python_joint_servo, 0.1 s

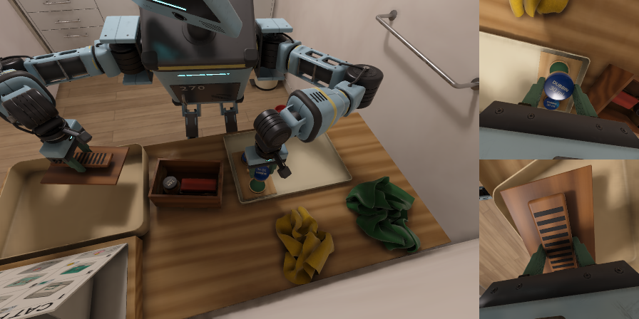R joints 118 77 -70 122 97 -103 -38, 411 -377 941, 2 1 -100, 99 -11 2, 50. L joints 134 39 -95 109 -80 89 -104, 485 161 917, 0 0 -100, 12 -99 0, 53. Torso joints 337. Base. Camera 815 31 1519, -53 9 -84, 11 99 4
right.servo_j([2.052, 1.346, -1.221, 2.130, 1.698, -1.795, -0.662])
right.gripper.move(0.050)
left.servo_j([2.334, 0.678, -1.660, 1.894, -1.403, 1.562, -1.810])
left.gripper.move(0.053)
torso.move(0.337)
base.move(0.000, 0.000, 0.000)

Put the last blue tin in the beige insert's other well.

right.servo_j([2.053, 1.346, -1.220, 2.130, 1.699, -1.797, -0.662])
right.gripper.move(0.040)
left.servo_j([2.292, 0.682, -1.678, 1.913, -1.449, 1.528, -1.797])
left.gripper.move(0.046)
